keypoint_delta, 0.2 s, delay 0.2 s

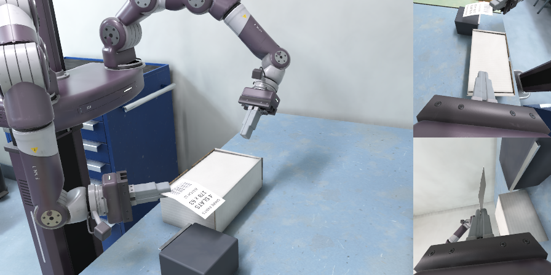R -109 422 711, 97 1 26, -1 100 0, 0. L 85 401 949, -43 71 -56, -79 1 61, 0. Base. Camera 571, -2 40 92, 100 5 0

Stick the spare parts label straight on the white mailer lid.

R521491581498504505498495505 L500500500497500503504500497
